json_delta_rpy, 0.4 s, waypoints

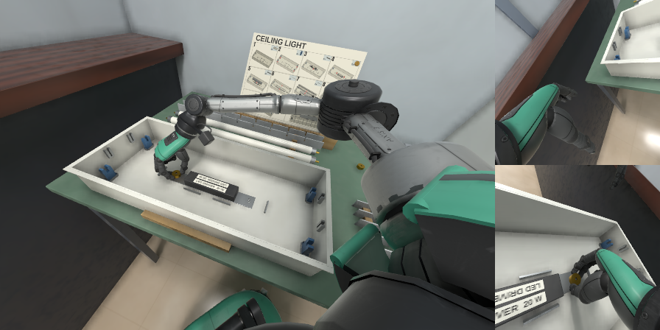R 535 -66 22, -1 -2 -100, 7 100 -2, 17, tips 14 32 123, 24 64 125, 6 64 124, -10 40 60, -21 40 55. L 460 285 141, 0 0 -100, -100 0 0, 96, tips 15 12 123, 21 -106 124, 4 -106 125, -13 -107 122, -28 -104 102. Base. Head -32 37. Camera 152 -46 426, 56 -42 -72, -52 -85 9

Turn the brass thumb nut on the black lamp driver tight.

{"right": {"position": {"x": -0.7, "y": 0.9, "z": 0.7}, "rotation": {"roll": 0.7, "pitch": -0.5, "yaw": -33.8}, "grip": 0.03, "thumb": {"thumb_x": 3.4, "thumb_y": 17.7, "thumb_z": -5.9}, "index": {"index_x": -2.0, "index_y": -10.8, "index_z": -3.2}, "middle": {"middle_x": -0.3, "middle_y": -7.5, "middle_z": -3.0}, "ring": {"ring_x": 0.0, "ring_y": 0.5, "ring_z": -2.7}, "little": {"little_x": -0.1, "little_y": 0.0, "little_z": -2.4}}, "left": {"position": {"x": 0.3, "y": 0.2, "z": 0.3}, "rotation": {"roll": 0.1, "pitch": 0.0, "yaw": 0.0}}, "head": {"pan": 0.1, "tilt": 0.1}}
